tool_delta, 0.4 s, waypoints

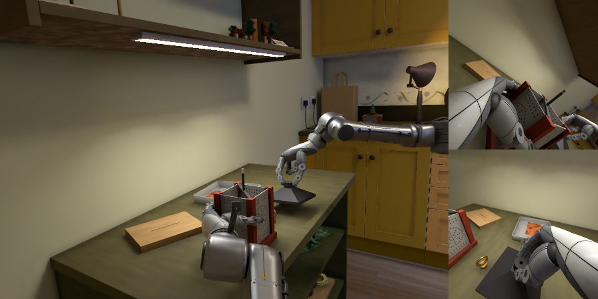R 194 314 985, -26 89 -37, -82 0 57, 21, tips 15 31 134, 26 69 135, 7 68 135, -11 46 62. L 15 307 738, 59 13 80, 80 0 -60, 104, tips 9 8 132, 25 -119 130, 7 -114 134, -11 -116 130. Base. Camera 409, -1 19 98, 100 6 0

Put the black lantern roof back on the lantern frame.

R571500461499497498485t501520494i498489496m500493497r500500499 L500500500500500500490t496488501i500511504m499505500r501507502 B500500500
